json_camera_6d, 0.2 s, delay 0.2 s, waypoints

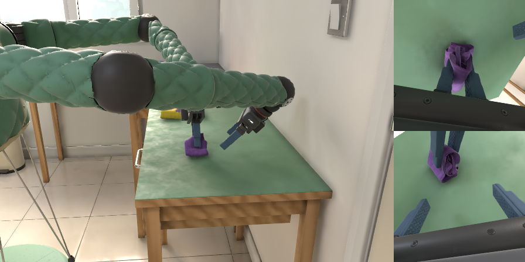R 97 21 1045, -65 64 42, 26 -34 91, 106. L 0 40 1058, 6 99 -14, 10 -14 -98, 18. Base. Camera 1220, 0 -94 -35
{"right": {"position": [0.097, 0.021, 1.045], "rotation": [-0.717, -0.695, -0.052, 0.259, -0.336, 0.906], "gripper": 0.106}, "left": {"position": [0.000, 0.040, 1.058], "rotation": [0.993, -0.044, 0.112, 0.104, -0.144, -0.984], "gripper": 0.018}, "base": [0.000, 0.000, 0.000]}

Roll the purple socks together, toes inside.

{"right": {"position": [0.097, 0.020, 1.045], "rotation": [-0.714, -0.699, -0.041, 0.275, -0.333, 0.902], "gripper": 0.106}, "left": {"position": [-0.001, 0.038, 1.064], "rotation": [0.993, -0.041, 0.111, 0.083, -0.434, -0.897], "gripper": 0.017}, "base": [0.000, 0.000, 0.001]}
